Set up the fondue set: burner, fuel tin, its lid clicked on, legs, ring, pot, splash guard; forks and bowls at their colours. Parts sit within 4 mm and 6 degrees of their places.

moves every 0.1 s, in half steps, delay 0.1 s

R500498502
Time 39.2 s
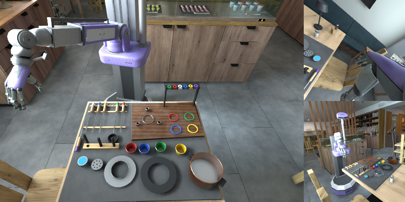C547 R379630372500600500480500402093t515490622i521603619m504605623r487605619l472601598e391587421

R500494502
R498484502e498486500
R498468502e500470500
R500454502e500456500
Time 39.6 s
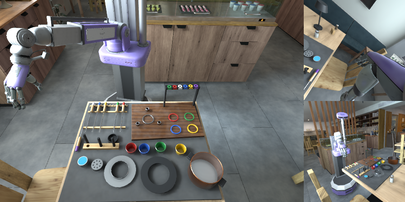C547 R379627372500600500480500402093t515490622i521603619m504605623r487605619l472601598e391584421

R500448502e500450500
R500446502e500448500
R498448502e500450500
R500458502e500460500
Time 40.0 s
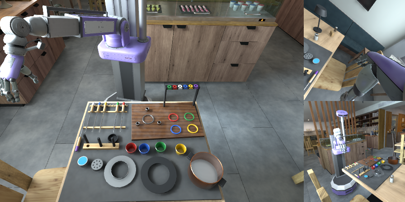C547 R379616372500600500480500402093t515490622i521603619m504605623r487605619l472601598e391574421

R500464502e500466500
R500466502e500468500
R498466502e500466500
R498460502e500460500
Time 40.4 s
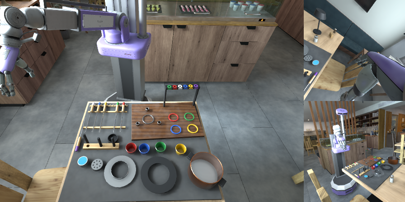C547 R379609372500600500480500402093t515490622i521603619m504605623r487605619l472601598e391567421

R498454502e498456500
R500454502e500456500
R500462502e502462500
R500478502e500478500
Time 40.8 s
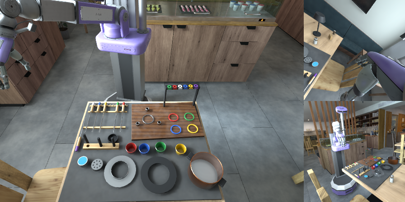C547 R379600372500600500480500402093t515490622i521603619m504605623r487605619l472601598e391558421

hold
hold
hold
hold
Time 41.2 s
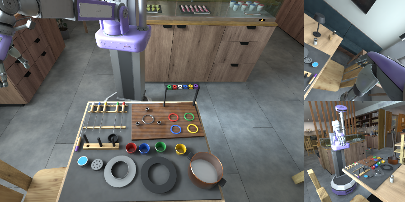C547 R379599372500600500480500402093t515490622i521603619m504605623r487605619l472601598e391557421

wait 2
Ri501500500r500495501l500499500
Rm501500500r500474502l501486506
Ri502500500m502500500r501442488l504458504
Rm502500500r503437465l508440486
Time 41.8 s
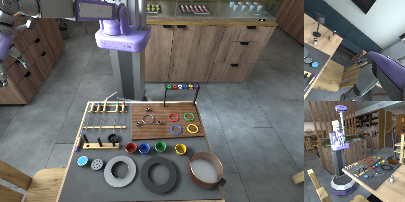C547 R379599372500600500480500402093t515490622i522603619m505605623r487576621l473584605e391557421

Rr504456462l508449469
Rr503482470l506472471
Rr501497489l503493484
Rr500499495l502499496
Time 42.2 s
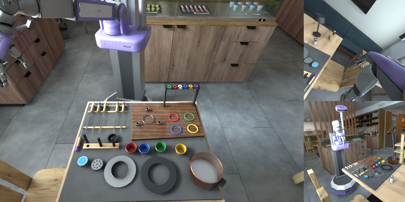C547 R379599372500600500480500402093t515490622i523603619m506605623r491532581l480533575e391557421

R503500504500502500500t500503500i500498501m500497500r500499496l502499496
R511504506500506500500t500507500i500494502m500493500r500499497
R522514513500510500500t500510500i500492503m500490500
R535528517500516500500t500511500i500490503m500489500
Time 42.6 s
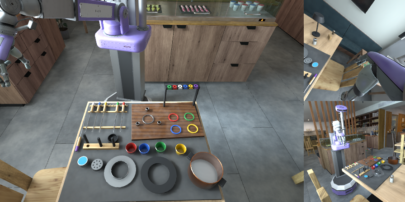C547 R381601373500600500476500403087t515497622i523598621m506599623r491532579l481532571e394558423

R547546519500522500500t500504500i500498500m500498500r500500499l501500499
R558564522500530500500t501516500i500492501m500492500r500499497l501500497
R566574523500534500500t500501500i500498501m500498500r500500499l501500500
R570580520500536500500t500505500i500497501m500497500l501500500
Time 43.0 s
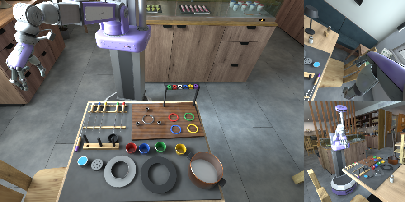C547 R392613377500600500457500410066t516509622i523590623m506590623r491531577l482532569e408569427

R567580516500534500500t499496500r500500501l500500501
R567580512500534500500
R566580508500536500500
R565582504500536500500
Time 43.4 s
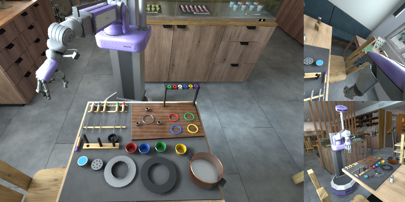C547 R406630379500600500436500423070t515505622i523590623m506591623r491531578l481532570e425584428

R565582502500534500500
R565582500500534500500
R564584498500536500500
R564582495500536498500
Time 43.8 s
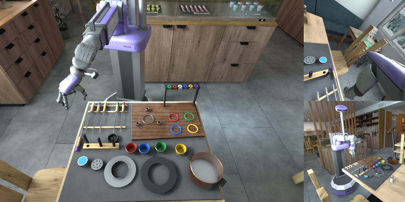C547 R420648379499600500419499442070t515505622i523590623m506590623r491531578l481532570e441598424

R564582493500536498500
R563584491500536498500
R563584487500534500500
R562584483500534500500
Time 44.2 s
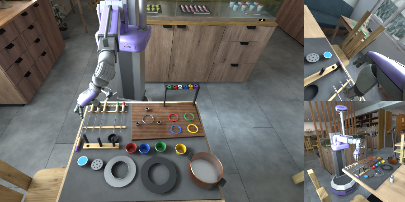C547 R434666377500600500407499464070t515505622i523590623m506590623r491531578l481532570e456613416

R560582481500536500500
R560582479500536498500
R553578478500532498500
R545570479502528498500
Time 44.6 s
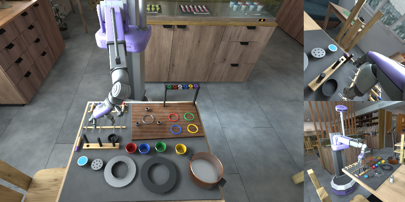C547 R446683373499600499401499488070t515505622i523590623m506590623r491531578l481532570e469628404

R534558485502524498500
R523544489500518498500
R511530494500512500500
R506516497500506500500
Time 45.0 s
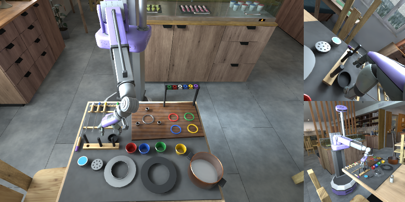C547 R451694370500600500400500502070t515505622i523590623m506590623r491531578l481532570e474637397

R502506500
hold
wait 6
R498496502500502500500
hold
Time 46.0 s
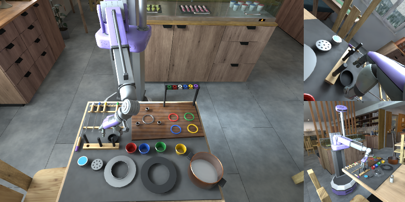C547 R452695370500600500400500503070t515505622i523590623m506590623r491531578l481532570e474638396

hold
R498498502
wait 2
R496512503
R496524503
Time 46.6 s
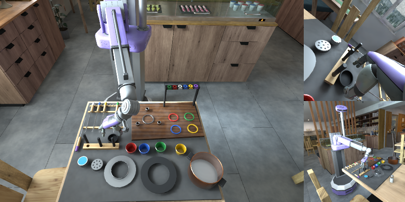C547 R452695370500600500400500504070t515505622i523590623m506590623r491531578l481532570e474638396

R496526503500498498500
R498522502
R498522502
R498522502
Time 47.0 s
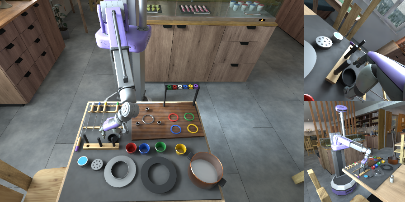C547 R451701370500600500400500503070t515505622i523590623m506590623r491531578l481532570e474643397

R498518502
R498514502
hold
hold
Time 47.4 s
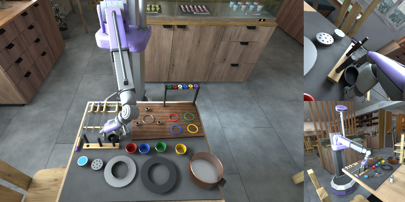C547 R451704370500600500400500503070t515505622i523590623m506590623r491531578l481532570e474646397

hold
Rt500504500i500498500m500497500
Rt500506500i500496501m500495500
Ri500495500
Ri500495500m500495500
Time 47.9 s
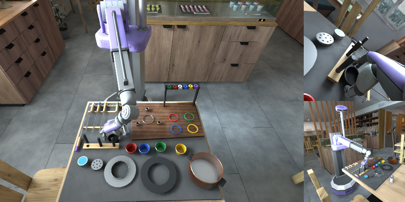C547 R451704370500600500400500503062t515510622i523586623m506586623r491531578l481532570e474646397

Rm500495500
Ri500496500m500495500
Rt500502500i501495500m500495500
Rt500503500m500495500
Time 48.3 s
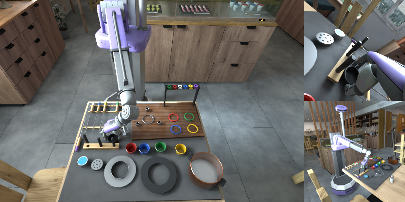C547 R451704370500600500400500503054t515511622i523581623m506581623r491531578l481532570e474646397

Rt500504500i500496500m500495500
Rt500499500i500499500m500495500
Rt500505499i499498500m500497499r500500499
Rt501514497i499494499m500494498r500499496l501500498
Rt502523495i499490499m500491497l502499496
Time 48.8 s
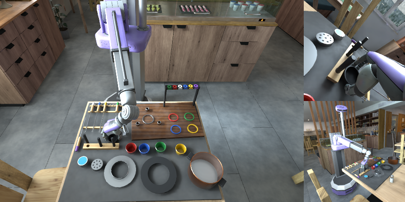C547 R451704370500600500400500503051t515512622i524579623m506577623r491531578l481532570e474646397

Ri499489499m500490497r500499496
R498494500t501521496i499487499m500488497r500499496l502500496
R498488502r500499496l502500496
R507480505r500499496l501500496
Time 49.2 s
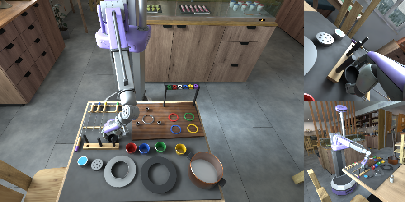C547 R451704370500600500400500503048t515514622i524578623m506577623r492530573l483531565e474645396

R520472511t501522495r500499496l501499496
R542466524500498500500
R565464541500496500500r500499496l501500497
R577468553500496500500
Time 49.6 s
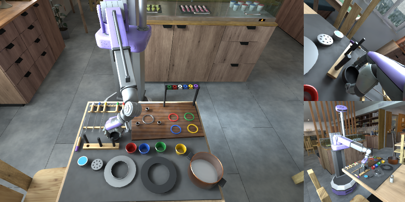C547 R458698373500600500400500502048t515514622i524578623m506577623r492529569l483530560e481640401

R582472559500496500500r500500496l500500498
R584478560500494500500
R584482560
R586486560500496498500r500500497l500501499
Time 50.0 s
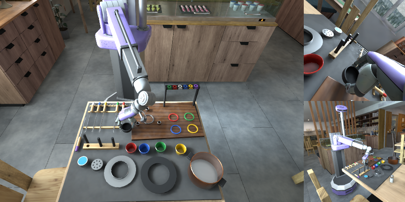C547 R475693385500600499400500498048t515514622i524578623m506577623r492528566l483530557e495636414

R584490560502496498500
R579496557502494498500
R570500550
R554506538
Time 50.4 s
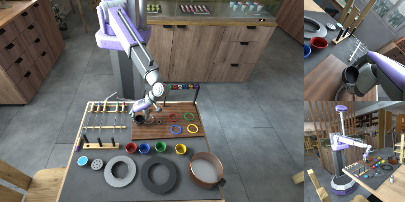C547 R492692397500600499400500495048t515514622i524578623m506577623r492528564l483531556e508635425

R536510527500498500500
R523512517
R511510508
hold
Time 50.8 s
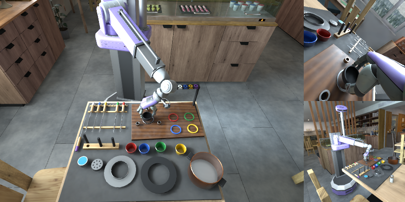C547 R499695402500600499400500494048t515514622i524578623m506577623r492528564l483531556e513637428

R498500500
hold
hold
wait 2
R500504502
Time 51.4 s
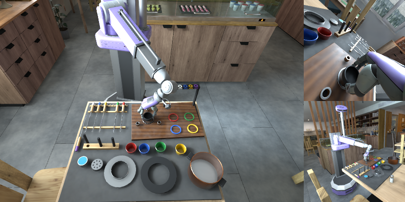C547 R499695402500600500400500494048t515514622i524578623m506577623r492528564l483531556e513637428

R500510502
R500514502
R500516502
R500514502
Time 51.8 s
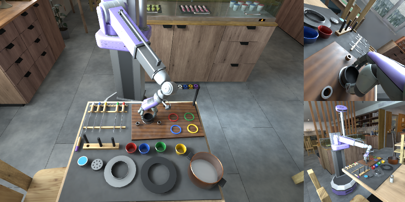C547 R500698402500600500400500494048t515514622i524578623m506577623r492528564l483531556e514640428

R498510500
R498504500
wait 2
R498500500t500511498i500494499m500494499
Rt500499500i499500500m499500500r500500499
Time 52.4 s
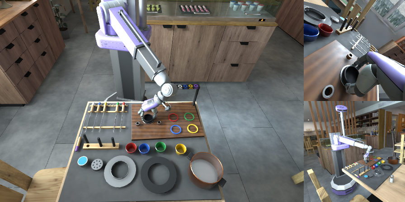C547 R500700402500600500400500494048t515514622i524578623m506577623r492528564l483531556e514641428

Ri500501500m500501500r500500499
Rm500501500r499500500
Rt500500499i500501500m500502500r499500500
Rt500499500i500501500m500502500r501500500
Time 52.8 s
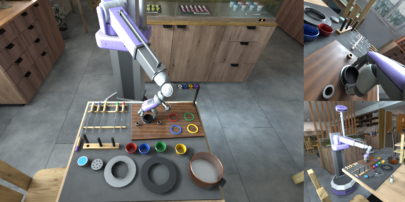C547 R500700402500600500400500494051t515512622i524580623m506578622r492528564l483531556e514641428

Rt500495500i500505500m500506500r500500501l500500501
Rt500492500i500508500m501512500r500501505l500499505
Rt500495500m501512501r499501506l500500509
Rt500499500m501505501l500501510
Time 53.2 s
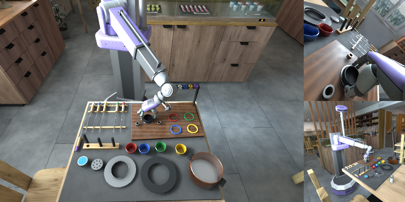C547 R500700402500600500400500494067t515505622i524587623m506588623r492529569l483531561e514641428

Rt500502500r499502506
Rm500498500r500502505
Rr500501503
Rr500501502l500501502
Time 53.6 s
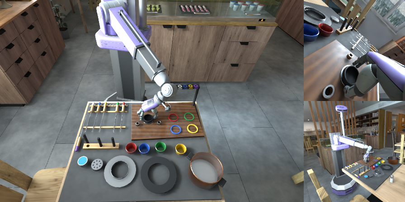C547 R500700402500600500400500494066t515507622i524588623m507588623r491531577l482532568e514641428

Rr500500502l500501502
Rl500501502
hold
R498496502l500500502
R498486502l500500501
R496472499502498500500l500500501
R484458488502496500500
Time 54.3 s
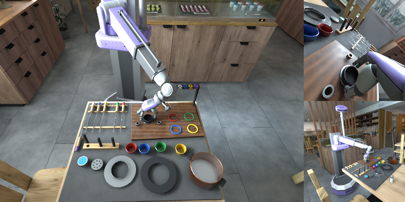C547 R500698402500600500400500494066t515507622i524588623m507588623r492531578l482533570e513639428

R470452474500492500500
R447450455498488500500
R431454442500484500500
R420458435500482500500
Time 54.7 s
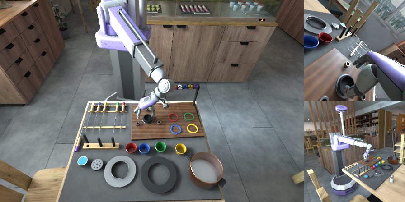C547 R492689395500600500401500487066t515507622i524588623m507588623r492531578l482532570e505631422

R417462431498482500500
R415466432498482500500
R415470432498482500500
R413476432498484500500
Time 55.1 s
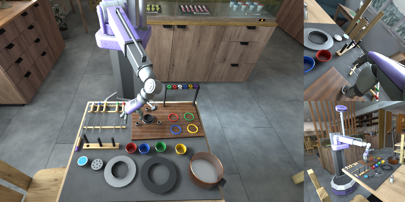C547 R475681381501600501403501475066t515507622i524588623m507588623r492531578l482532570e489625413

R411480430498484500500
R411486430498482502500
R411490430498482502500
R411496430498482500500
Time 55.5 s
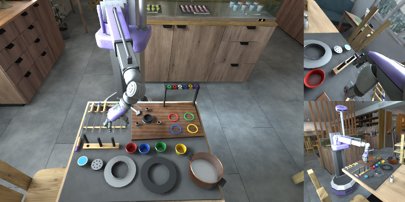C547 R457678366500600501407500463066t515507622i524588623m507588623r492531578l482532570e473623403

R411502430498482500500
R413508430498484500500
R411516430498484500500
R413528434498482500500
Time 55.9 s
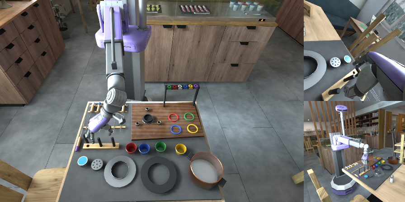C547 R440679352500600501412501452066t515507622i524588623m507588623r492531578l482532570e457624391

R418538437498482500500
R432546450498484500500
R448550463498488500500
R466546477498490500500
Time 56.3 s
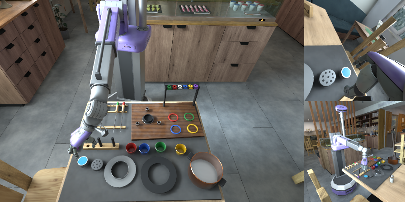C547 R424687340500600501418501442066t515507622i524588623m507588623r492531578l482532570e443632382

R482540489498494500500
R491524497498496500500
R496512501
R498504502
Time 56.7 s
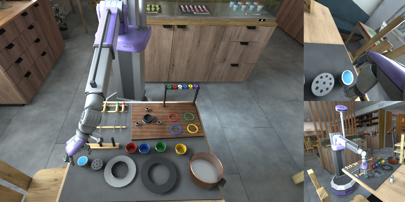C547 R421694337500600500421500439066t515507622i524588623m507588623r492531578l482532570e440638381

R500500502500500500500
hold
hold
hold
R500510502
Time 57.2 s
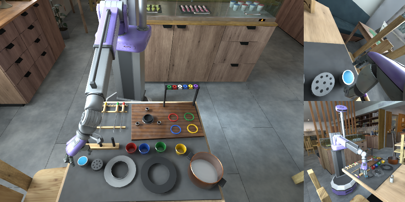C547 R421695337500600500421500438066t515507622i524588623m507588623r492531578l482532570e440638381

R501520504
R500524502
R498520502
R498516502
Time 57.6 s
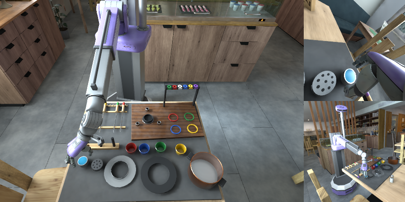C547 R421699337500600500421500438066t515507622i524588623m507588623r492531578l482532570e441642381

R498510502
R498504502
hold
hold
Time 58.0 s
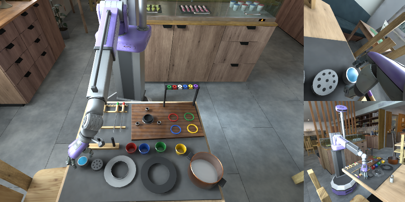C547 R421701337500600500421500438066t515507622i524588623m507588623r492531578l482532570e441644381

Rt500502500i500498500m500498500
Rt500505500i500494500m500495500
hold
Ri500495500m500495500
Rt500502500i500495500m500495500
R500498502i500494500m500495500
